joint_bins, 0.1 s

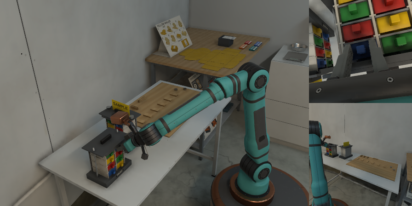R joints -34 7 106 -59 49 89, 758 296 161, 74 -28 -62, 36 93 1, 30. Base. Camera 350 1400 1045, 18 -86 -48, -98 -20 -2

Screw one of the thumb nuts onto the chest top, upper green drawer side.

126 126 130 128 129 129 69 128 128 128
